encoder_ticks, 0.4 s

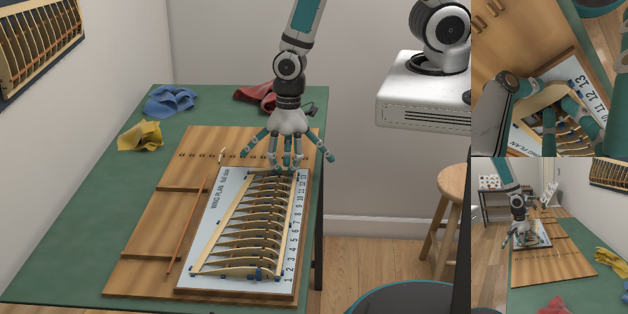R joints -28 25 136 24 16 -98, 377 205 48, 2 13 -99, -23 97 13, 33, tips 0 -24 146, 109 -35 133, 14 20 146, -15 20 147, -108 -35 133. Torso joints 717. Base. Camera -86 1622 840, 34 -82 -46, -93 -36 -5
1725,2335,3591,2323,2229,937,33,0,-24,146,109,-35,133,14,20,146,-15,20,147,-108,-35,133,717,0,0,2048

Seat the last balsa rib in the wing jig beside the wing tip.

1724,2290,3597,2275,2265,988,33,0,-25,146,112,-37,130,14,19,146,-15,20,147,-112,-37,130,717,0,0,2048
